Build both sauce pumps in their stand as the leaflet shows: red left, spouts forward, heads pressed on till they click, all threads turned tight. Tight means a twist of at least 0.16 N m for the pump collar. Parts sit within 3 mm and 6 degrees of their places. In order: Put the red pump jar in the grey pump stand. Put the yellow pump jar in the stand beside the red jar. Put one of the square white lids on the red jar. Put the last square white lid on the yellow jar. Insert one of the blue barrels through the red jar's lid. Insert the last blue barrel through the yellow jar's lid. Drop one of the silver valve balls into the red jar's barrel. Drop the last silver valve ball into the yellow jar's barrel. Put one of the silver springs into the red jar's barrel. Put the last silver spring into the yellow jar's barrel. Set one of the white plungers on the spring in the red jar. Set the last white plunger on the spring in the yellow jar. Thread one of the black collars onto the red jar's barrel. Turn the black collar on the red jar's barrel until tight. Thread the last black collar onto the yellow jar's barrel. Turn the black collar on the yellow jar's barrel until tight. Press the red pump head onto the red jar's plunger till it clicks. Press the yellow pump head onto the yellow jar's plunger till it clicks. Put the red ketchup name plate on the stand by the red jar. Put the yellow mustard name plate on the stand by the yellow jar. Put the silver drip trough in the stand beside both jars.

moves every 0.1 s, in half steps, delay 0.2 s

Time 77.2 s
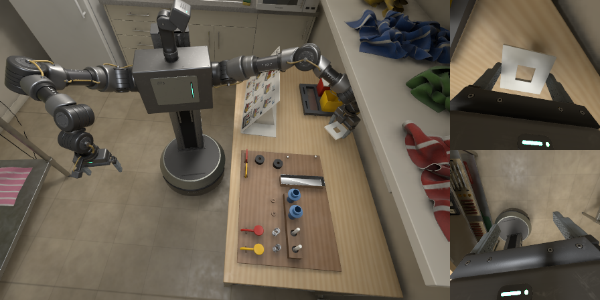C557 R381701355500600500401500487110e339620399 L650722427500600499543500410091e588637457

hold
hold
hold
hold
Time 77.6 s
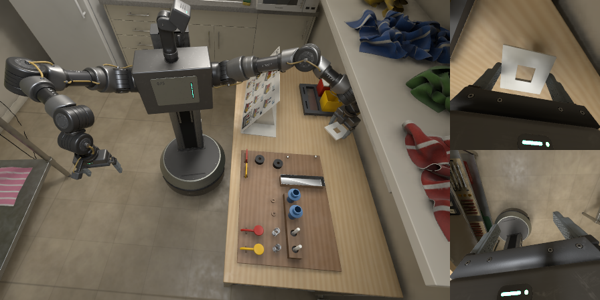C557 R382701354500600500401500487110e339620399 L650722428500600500544500410091e588637457

hold
hold
L500496500
L500490502
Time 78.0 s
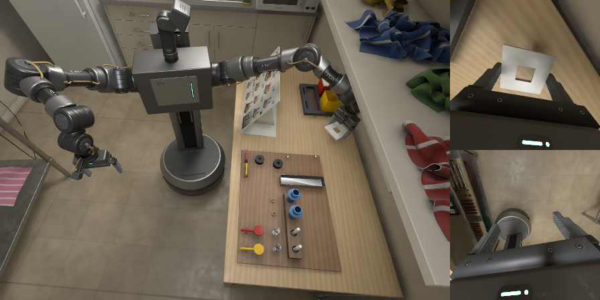C557 R382701354500600500401500487110e339620399 L650722427500600500544500410091e588637457

L500470508
L501450516
L503448526500506500500
L502460534500512500500
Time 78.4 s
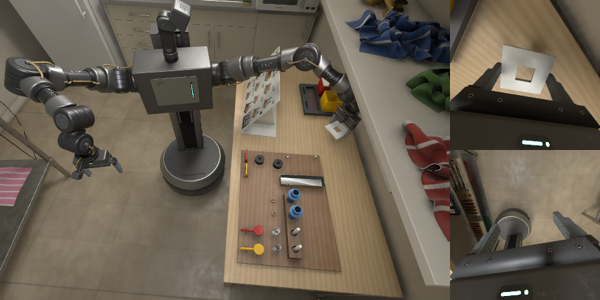C557 R382701354500600500401500487110e339620399 L650719428500600500544500410091e587634458

L505470556500518500500
L508472578500524500500
L511468599500530500500
L511466609500532500500
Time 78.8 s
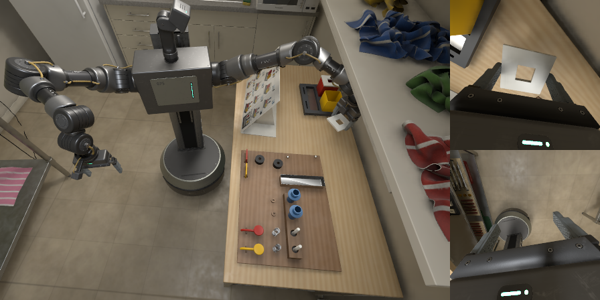C557 R382701354500600500401500487110e339620399 L650712434500600500537500407091e586630462

L513464613502532500500
L511466611502532500500
L513468605502530500500
L511470599500528500500
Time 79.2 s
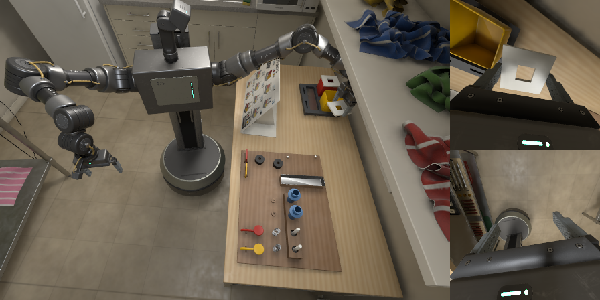C557 R382701354500600500401500487110e339620399 L653706455500600499518499402091e585625473

L508478576500524500500
L506488552500520500500
L504508534
L503524526502504500500
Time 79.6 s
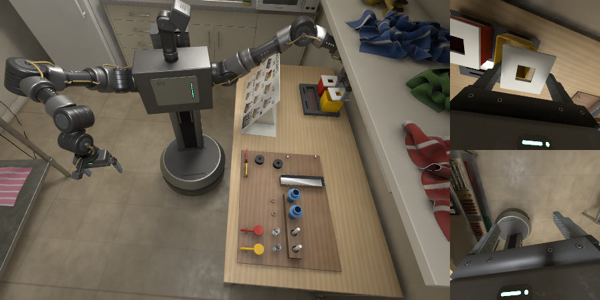C557 R382701354500600500401500487110e339620399 L655700473500600499498499400091e583622481

L501534516
L500530508
L500520502
L500512500
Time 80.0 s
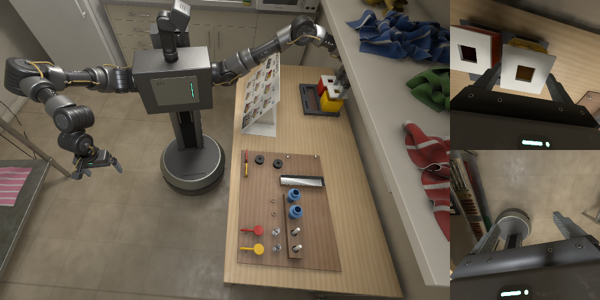C557 R382701354500600500401500487110e339620399 L656704479499600500493500400091e584623484

hold
L500504500
hold
hold
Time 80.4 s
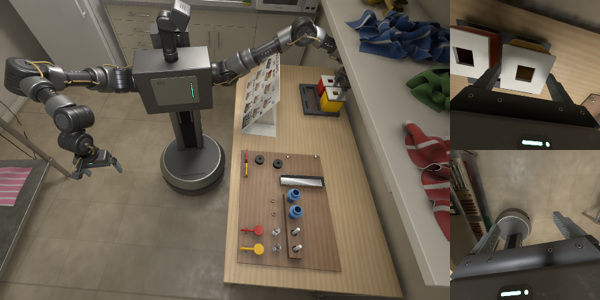C557 R382701354500600500401500487110e339620399 L656707479499600500493500400091e585625485

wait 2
L498502500
L498506500500502500500
L498508498
L498510498
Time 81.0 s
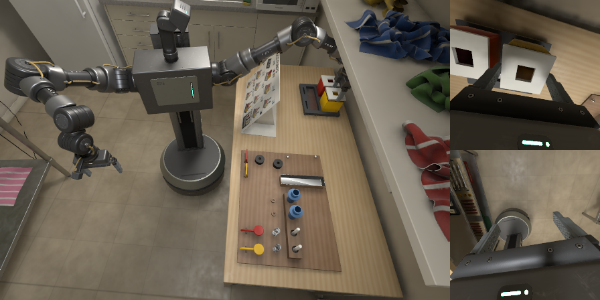C557 R382701354500600500401500487110e339620399 L656707479499600500493500400091e585625485

L500510500
L500510500
L500510502
L500508500
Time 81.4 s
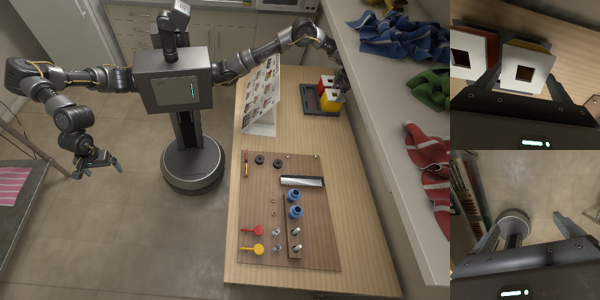C557 R382701354500600500401500487110e339620399 L656709479499600500492500400091e586626485

L500504500
L500498500
hold
hold
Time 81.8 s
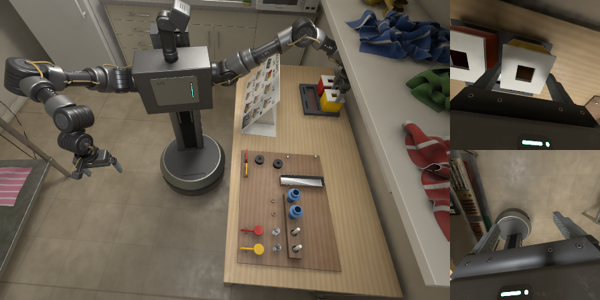C557 R382701354500600500401500487110e339620399 L656710479499600500492500400091e586626485

hold
hold
hold
L500500500500500500511
hold
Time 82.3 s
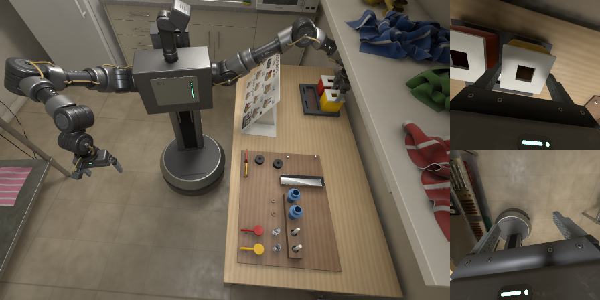C557 R382701354500600500401500487110e339620399 L656710479499600500492500400091e586626485

hold
hold
hold
hold
L500494500
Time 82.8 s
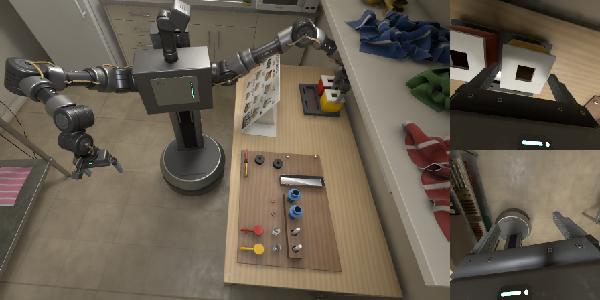C557 R382701354500600500401500487110e339620399 L656710479499600500492500400102e586626485

L500480500
L500468500
L498466502
L498474502
hold
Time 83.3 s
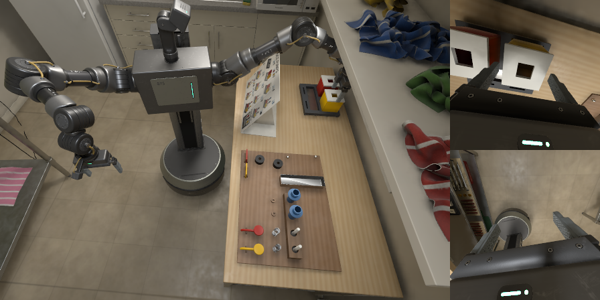C557 R382701354500600500401500487110e339620399 L656706479499600500493500400102e585624484

L500496500
hold
hold
hold
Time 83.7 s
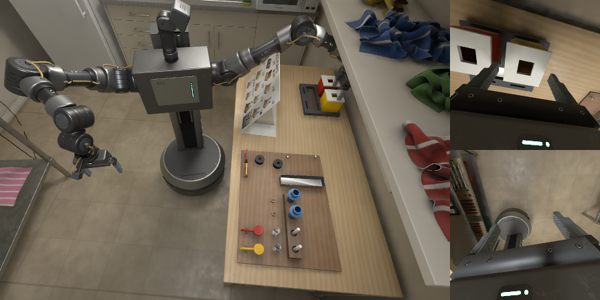C557 R382701354500600500401500487110e339620399 L655704479499600500492500400102e584623484

B500500492
B500500476
R498500500 L500500496 B500500458
R494502500 B500500443
L496496494 B500500435
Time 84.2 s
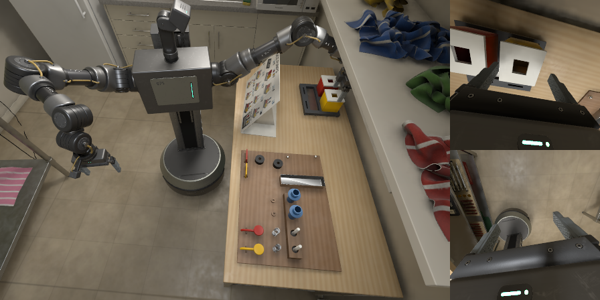C557 R379701356500600500401500489110e337620401 L655704474499600500490500401102e584623481

B500500431
B500500435
R500498502 B500500442
B500500456
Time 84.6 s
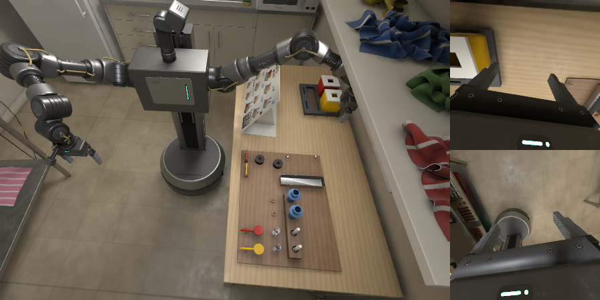C557 R355701368500600500400500507110e323620421 L648704435499600500473500404102e580623455

R502500500 B500500474
L503502503
R506498498 L504502505
hold
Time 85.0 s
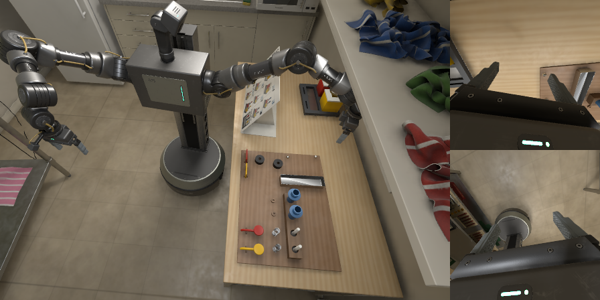C557 R339701381500600500402500520110e314620438 L639704407500600500460500409102e574623436

hold
hold
L495480497
L493466492500500500460
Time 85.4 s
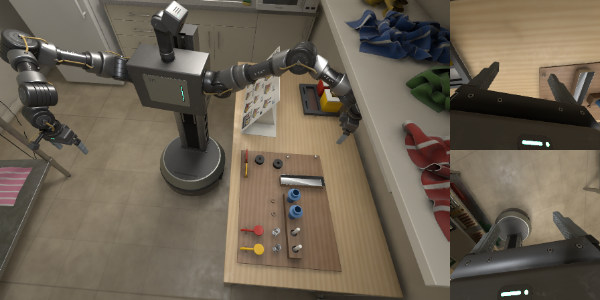C557 R340701381500600500402500520110e315620437 L640704408499600500460500408102e574623436

L481458479500498500460
L466466462500494500460
L445476441500492500460
L432488426500490500468
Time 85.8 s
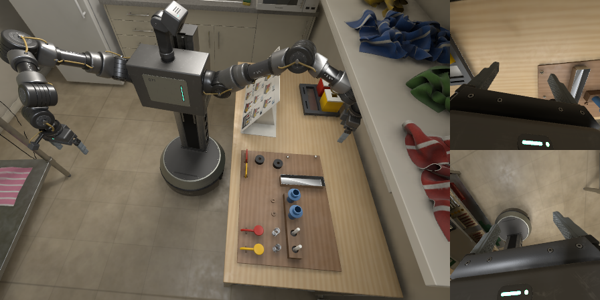C557 R340701381500600500402500520110e315620437 L638699406499600500460500408097e572621435

L425494418500490500500
L422496415500488500500
L422496413500488500500
L422496413500488500500
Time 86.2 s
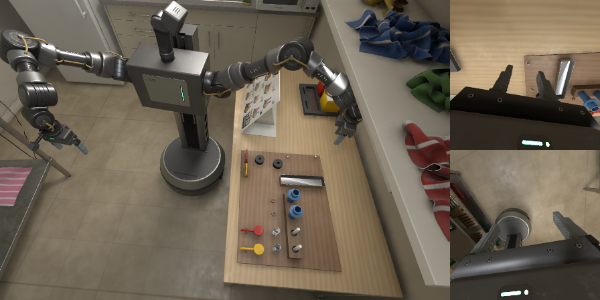C557 R340701381500600500402500520110e315620437 L624696391500600500467500406050e565615430

L422496413500488500500
L422496413498488501500
L422496413498488501500
L420496413499490502500
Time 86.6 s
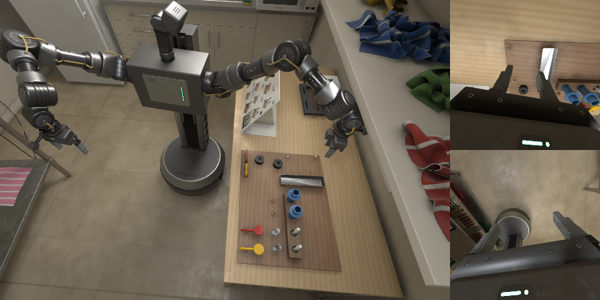C557 R340701381500600500402500520110e315620437 L609695374501600501475501403050e559613422

L422494413500490500500
L421494411500488500500
L422496413498488501500
L423496417498488501500
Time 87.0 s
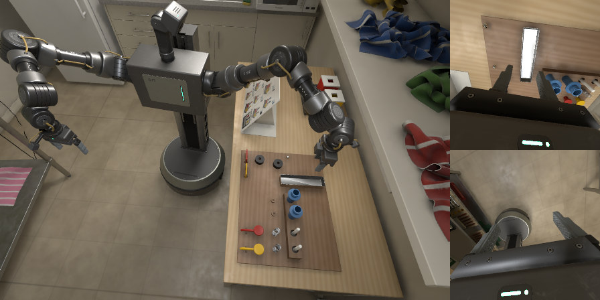C557 R340701381500600500402500520110e315620437 L596694359500600500481500402050e554614415

L429498423498490501500
L440502432500490500500
L456518451
L469534467
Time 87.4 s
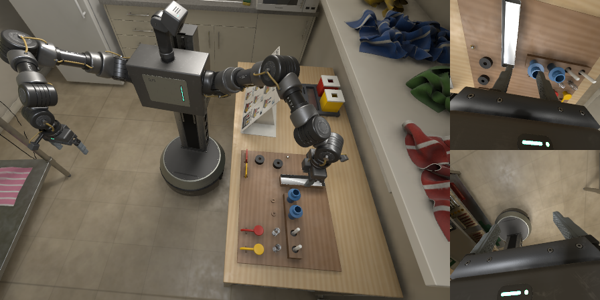C557 R340701381500600500402500520110e315620437 L579694341500600500490500401050e544617402

L485538484
L496534495
L500520500
L501514502
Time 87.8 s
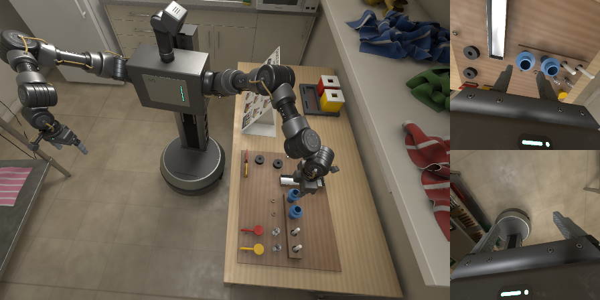C557 R340701381500600500402500520110e315620437 L574700335500600500492500400050e544621398

hold
L500502500
hold
hold
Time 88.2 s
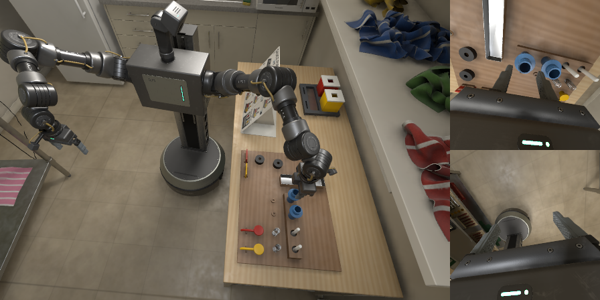C557 R340701381500600500402500520110e315620437 L574702335500600500492500400050e545621398

hold
L502516501500498500500
L502530501
L502542501
L502540499
L502530499
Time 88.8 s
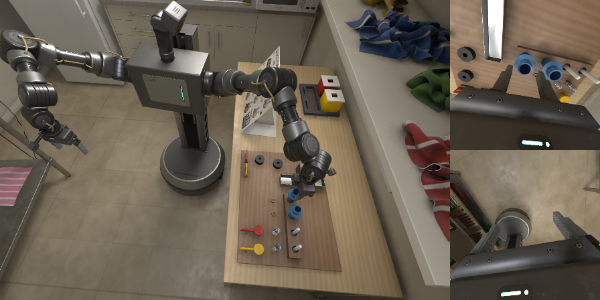C557 R340701381500600500402500520110e315620437 L574705335500600500493500400050e546622398

L500516500
L498506501
hold
hold
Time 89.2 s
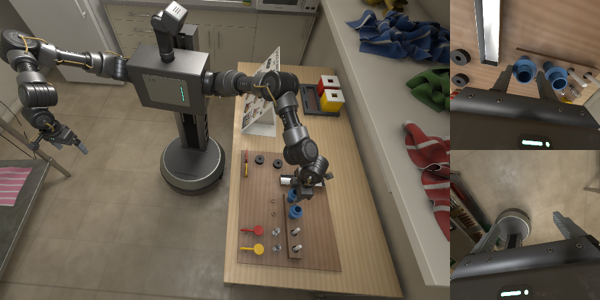C557 R340701381500600500402500520110e315620437 L575711335500600500493500400050e548625397

L500498500498500501472
hold
hold
hold
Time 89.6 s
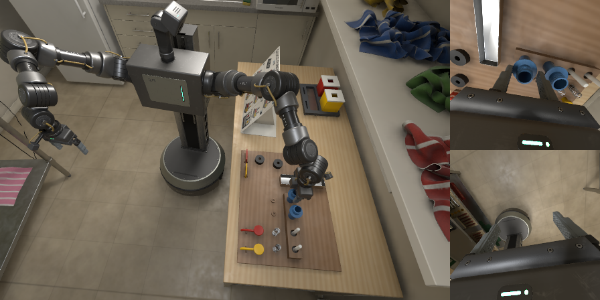C557 R340701381500600500402500520110e315620437 L575711335500600500493500400049e548625398

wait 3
L501500502500500500490
hold
hold
L500500500
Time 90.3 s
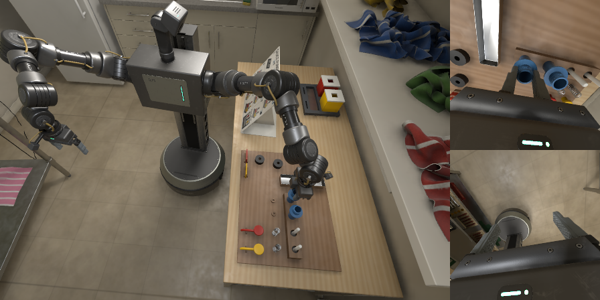C557 R340701381500600500402500520110e315620437 L575711335500600499493499400030e548625398

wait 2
L500486500
L500470500
L500452500
L500444500
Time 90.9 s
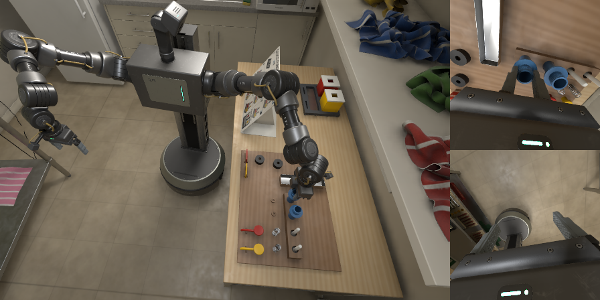C557 R340701381500600500402500520110e315620437 L575710335500600499493499400030e548625398

L498452501
L500466500
L500484500
hold
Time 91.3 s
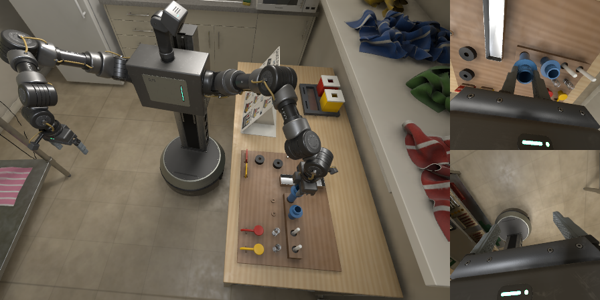C557 R340701381500600500402500520110e315620437 L574700335500600499493499400030e545620399

hold
B499500501
B491500510
B477499528
R504496505 L504498507 B462498547
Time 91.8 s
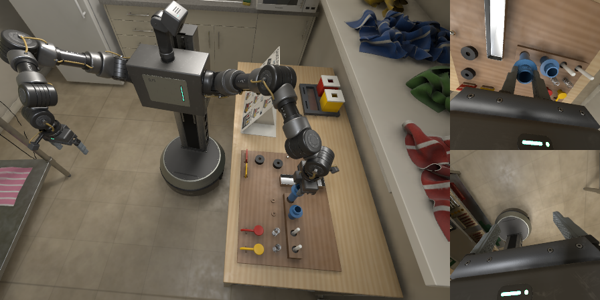C557 R340701381500600500402500520110e315620437 L575699335500600499493499400030e544620399

R509490510 L510496516499500502500 B453498557
R508492508 B450497559
L501496504 B456498553
B469499538
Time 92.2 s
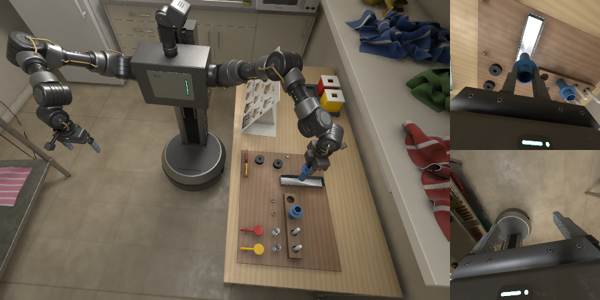C557 R355701383500600500400500509110e324620437 L594700365500600500504500400030e556620425

L493500489 B485500516
R493506490
L495504488
R498502498 L498502496
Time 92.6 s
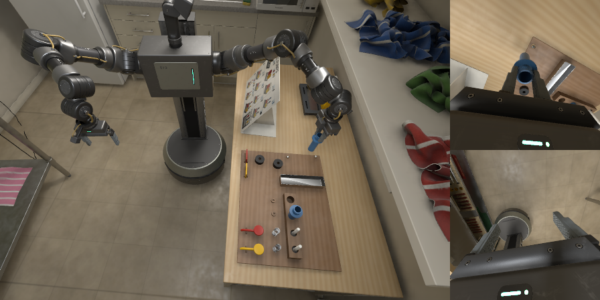C557 R370700389500600500400500497110e333620437 L609699398499600499515499401030e565620452

hold
hold
hold
hold
